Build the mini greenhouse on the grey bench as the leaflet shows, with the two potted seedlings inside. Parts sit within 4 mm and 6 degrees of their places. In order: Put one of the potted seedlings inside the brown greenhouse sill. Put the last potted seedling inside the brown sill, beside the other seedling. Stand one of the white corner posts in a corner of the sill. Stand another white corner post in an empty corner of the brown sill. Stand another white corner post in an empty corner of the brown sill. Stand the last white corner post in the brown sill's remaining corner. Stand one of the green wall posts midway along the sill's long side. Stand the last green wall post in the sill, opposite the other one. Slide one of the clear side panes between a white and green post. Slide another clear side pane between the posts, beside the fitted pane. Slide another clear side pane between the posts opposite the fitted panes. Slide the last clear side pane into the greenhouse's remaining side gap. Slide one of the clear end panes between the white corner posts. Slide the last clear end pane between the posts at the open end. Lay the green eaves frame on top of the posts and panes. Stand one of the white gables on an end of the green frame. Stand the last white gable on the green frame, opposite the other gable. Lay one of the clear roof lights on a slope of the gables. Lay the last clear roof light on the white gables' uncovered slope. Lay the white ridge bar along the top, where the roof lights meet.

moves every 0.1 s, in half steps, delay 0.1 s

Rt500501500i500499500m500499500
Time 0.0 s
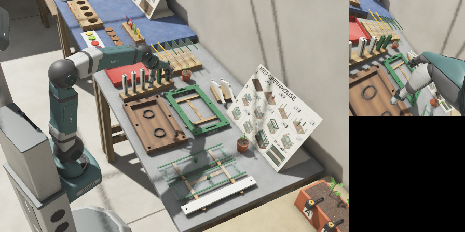C543 R490750582500600500570500571096t515488623i521606624m504606625e412681497

R505502496500502500500t500512501i500488501m500488500
R515502493500504500500t500511501i500486501
R535506483500508500500t500512501i500488500m500488500
R556512472500512500500t500506500i500495500m500495500
R576516462500516500500t500502500i500499500m500500499
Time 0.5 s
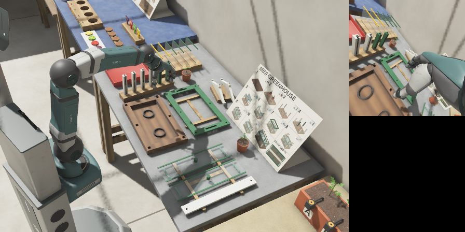C543 R495751580499600500574500568076t515501624i521591625m504593625e413682497

R589516456500520500500t500509500i500494500m500497500
R595518450500520500500t500502500i500499500m500499500
R597520447499520498500t500509500i500495500m500496500
R595520448499518498500t500497500i500503500m500499500
R596520445499518498500
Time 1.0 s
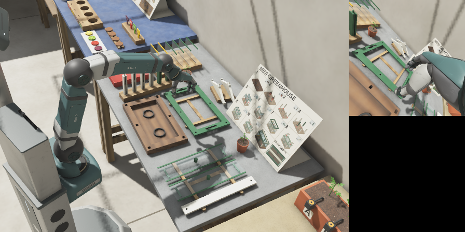C543 R518755568499600500584501554064t515509625i521586625m504590625e423684502

R596520445499518498500
R596520445499518498500
R595520448499516498500
R597520447499516498500
R594520446499514498500
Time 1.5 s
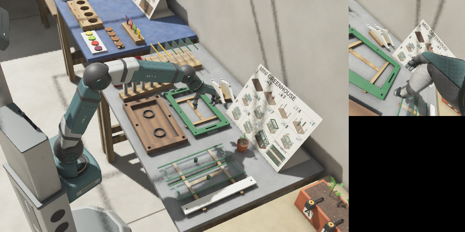C543 R543761554499600500592501540071t515504625i521590625m504590625e438689504

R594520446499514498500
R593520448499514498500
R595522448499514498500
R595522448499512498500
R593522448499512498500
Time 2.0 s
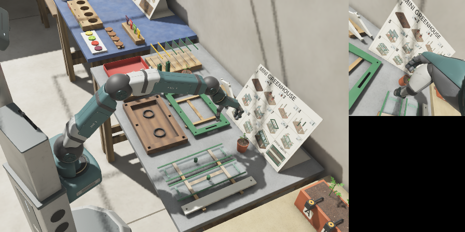C543 R568766541499600500596501527071t515504625i521590625m504590625e456700505

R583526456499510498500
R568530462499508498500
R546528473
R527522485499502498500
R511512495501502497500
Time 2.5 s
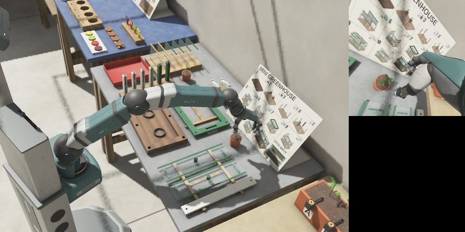C543 R586774531499600500598501521071t515504625i521590625m504590625e472716504

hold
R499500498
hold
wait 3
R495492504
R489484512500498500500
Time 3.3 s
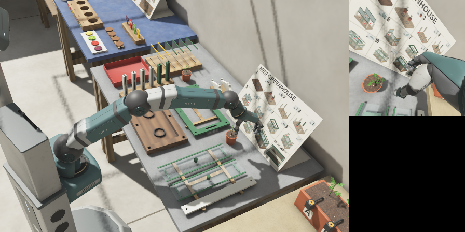C543 R587775531500600500598500520071t515504625i521590625m504590625e473717503

R474480525500494500500
R459484538498492501500
R453494544500492500500
R456508541500492500500
R471516528
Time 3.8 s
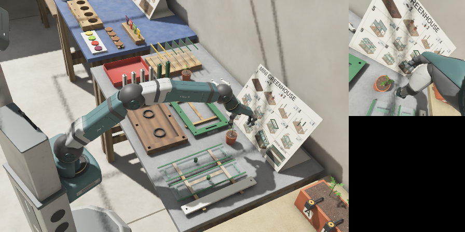C543 R579771538500600500597500525071t515504625i521590625m504590625e467710505

R486514515
R494510508501498502500
hold
hold
R500500500500500500500
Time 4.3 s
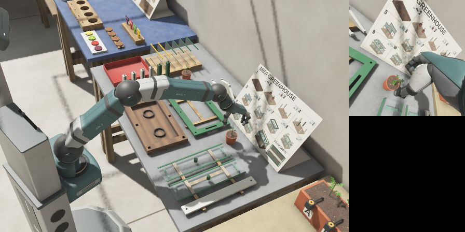C543 R575774542500600500596500528071t515504625i521590625m504590625e464708506

hold
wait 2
R500504500
R500512500
R500530500
R502546499
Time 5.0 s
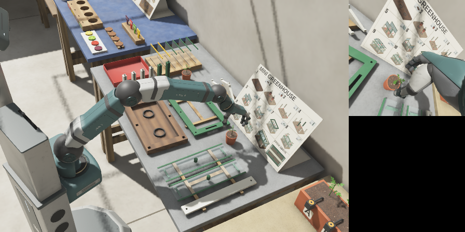C543 R575776542500600500596500528071t515504625i521590625m504590625e464708506

R502556499
R500560500
R498556501
R498546501
R500530500
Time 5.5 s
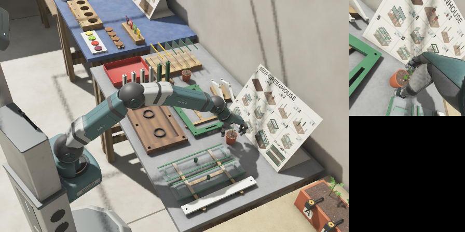C543 R575791542500600500596500528071t515504625i521590625m504590625e467711507

R500518500
R500508500
hold
hold
Rt500504500i500495500m500495500
hold
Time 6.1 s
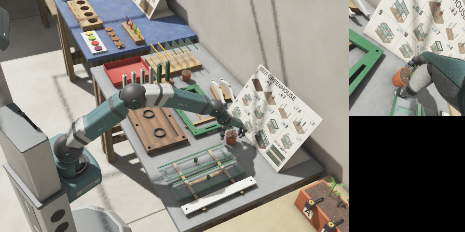C543 R575794542500600500596500528070t515504625i521590625m504590625e468712508

Rt500504500i500495500m500495500
Rt500504500i500495500m500495500
Rt500504500i500495500m500495500
Rt500504500i500495500m500495500
Rt500504500i500495500m500495500
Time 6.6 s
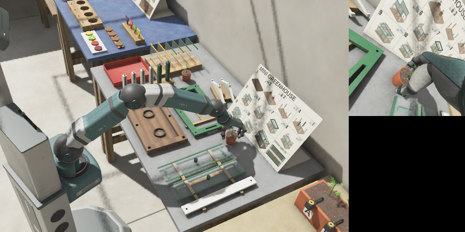C543 R575794542500600500596500528056t515510625i521581625m504581625e468712508

Rt500504500i500495500m500495500
Rt500504500i500495500m500495500
Rt500504500i500495500m500495500
Rt500499500i500501500m500495500
Rt500504500i500498500m500499500
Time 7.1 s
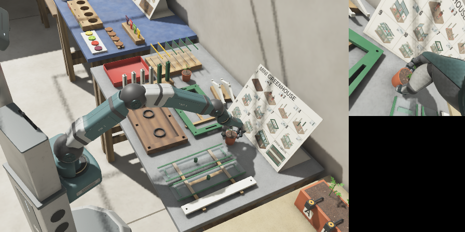C543 R575794542500600500596500528046t515514625i521575626m504575625e468712508

Rt500510499i500495499m500499499
Rt501514498i500492499m500498499
hold
Rt501513498i500491498m500495499
hold
hold
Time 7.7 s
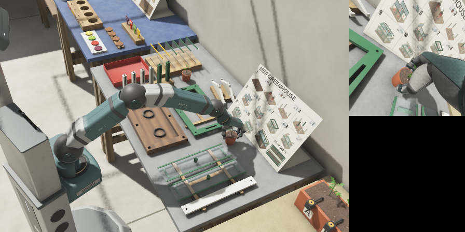C543 R575794542500600500596500528044t515516624i522575625m504575625e468712508

R500496500
R500490500
R497476499
R489464499
R469456501
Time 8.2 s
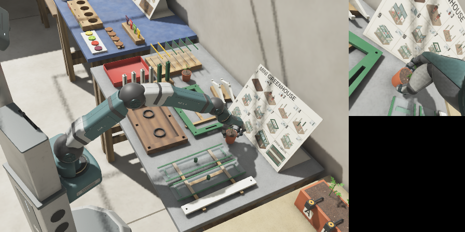C543 R575791542500600500596500528044t515515624i522574625m504574625e467711507

R449456503500498500500
R424468505500496500500
R406482506500494500500
R397490507498492501500
R394492510499492503500
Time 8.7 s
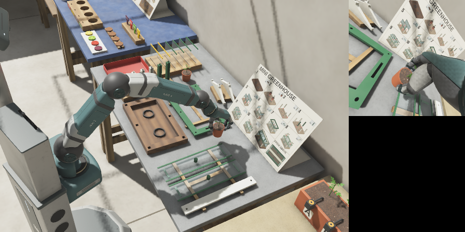C543 R556783543501600500595499531044t515515624i522574625m504574625e454698505

R394492510499492503500
R394492510499492503500
R395494512501490502500
R393494512501490502500
R393494512499488503500
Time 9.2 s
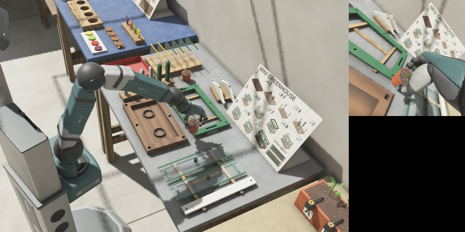C543 R528781545501600500592499539044t515515624i522574625m504574625e433687501

R393494514499486503500
R396498515499486503500
R398502517501486502500
R412510514501486502500
R429520514501488502500
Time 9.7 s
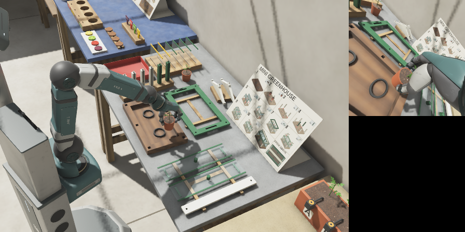C543 R500781548501600500586499550044t515515624i522574625m504574625e414681494

R451522511501492502500
R473518508501496502500
R487510506
hold
hold
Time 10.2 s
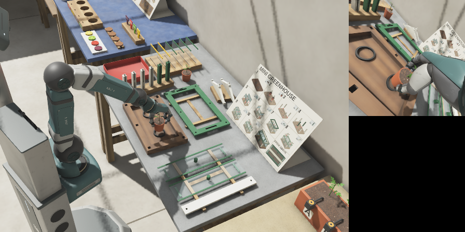C543 R491785550500600500584500555044t515515624i522574625m504574625e409681492

hold
R500500500
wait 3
R503500501497498499500
R504502501497496499500
R504506501497496499500
R502510499499496498500
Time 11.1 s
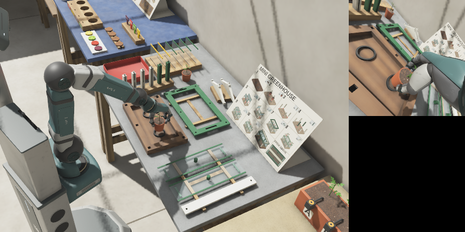C543 R492785550500600499583500556044t515515624i522574625m504574625e409681493

R500510500499498498500
R500510500
R500512500
R500512500
R500512500
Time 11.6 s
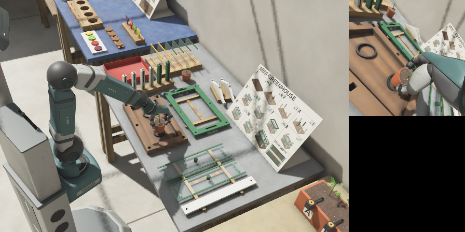C543 R492788550502600498582500557044t515515624i522574625m504574625e411681494

R500512500
R500512500
R499510498i498492499m501495499
R499510498
R500508500
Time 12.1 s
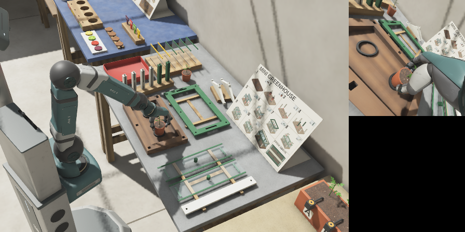C543 R492791550501600498582500557044t515515624i521574625m504574625e413682495

R501506502
R500504500
hold
hold
hold
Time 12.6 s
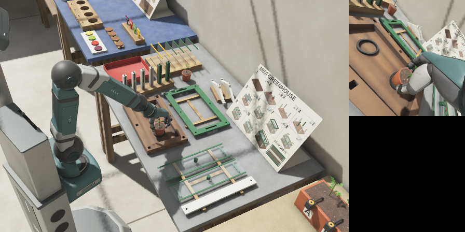C543 R492793550502600498582500557045t516515624i521575625m504574625e414682496

hold
Rt501506499i500496499m500497499
Rt500499500i500499500m500499500
Rt500498500i500502500m500502500
Rt500496500i500504500m500505500
Rt500491500i500512500m500513500
Rt500489500i500514500m500514500
Rt500493500i500510500m500510500
Rt500498500m500504500
hold
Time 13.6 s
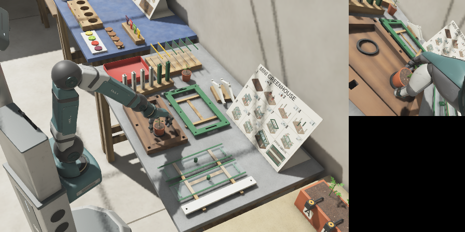C543 R492793550501600498582500557071t515503624i521589625m504589625e414682496

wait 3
R500494500
R500484500
R500464500
R502446499
R500428500
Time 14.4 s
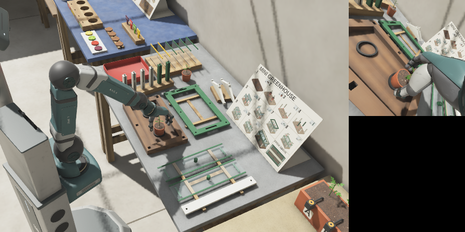C543 R492789550502600498582500557071t515504624i521590625m504590625e412681494

R500422500
R500448500
R500488500
R503534501
R501564502
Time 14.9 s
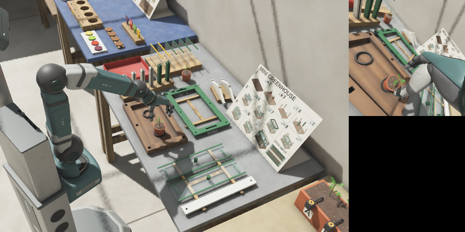C543 R492775550502600498582500557071t515504624i521590625m504590625e404681489

R500560500
R499542498
R499520498
R500506500
hold
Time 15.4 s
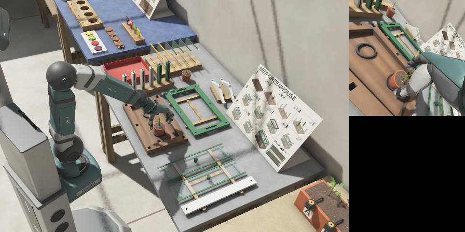C543 R492787550501600498582500557071t515504624i521590625m504590625e411681493

hold
hold
R500496500
R500488500e500488500
R500478500e503478501
R500472500e503468501
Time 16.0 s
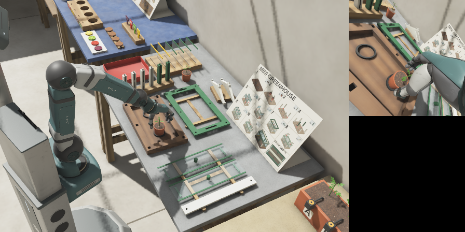C543 R492785550502600498582500557071t515504624i521590625m504590625e411680493

R500466500e503464501
R500456500e500460500
R500450500e495458497
R500450500e495458497
R500452500e497458499
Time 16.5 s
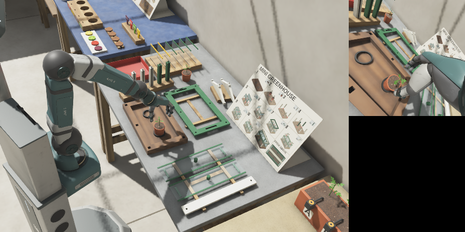C543 R492774550502600498582500557071t515504624i521590625m504590625e410670493

R500456500e500458500
R500458500e501458502
R500460500e503458501
R500458500e500458500
R500456500e500458500
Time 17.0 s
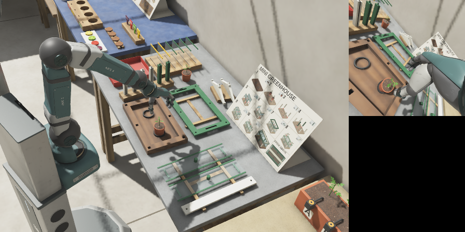C543 R492762550501600498582500557071t515504624i521590625m504590625e410659493

R500458500e500458500
R500458500e500458500
R500460500e500458500
R500456500e500458500
R500458500e500458500
